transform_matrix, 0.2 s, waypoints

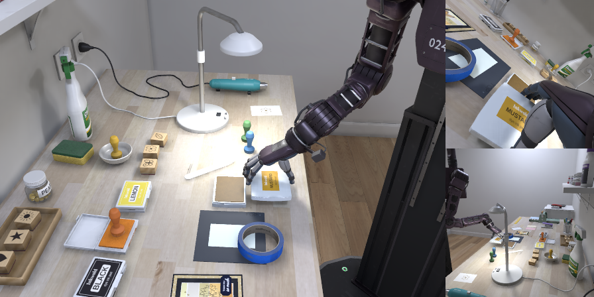R 296 -252 44, 4 -1 -100, 71 -71 4, 81, tips 2 -14 100, 18 90 103, 3 90 103, -11 100 96, -24 97 79. Camera 882 260 672, -54 -63 -57, -76 65 0
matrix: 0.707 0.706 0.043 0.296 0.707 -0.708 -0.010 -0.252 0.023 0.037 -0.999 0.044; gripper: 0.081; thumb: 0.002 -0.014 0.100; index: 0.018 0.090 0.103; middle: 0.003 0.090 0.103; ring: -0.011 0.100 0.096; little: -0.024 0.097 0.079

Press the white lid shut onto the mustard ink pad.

matrix: 0.719 0.692 0.064 0.356 0.695 -0.715 -0.068 -0.309 -0.001 0.093 -0.996 0.046; gripper: 0.076; thumb: 0.002 -0.009 0.101; index: 0.018 0.088 0.103; middle: 0.003 0.086 0.103
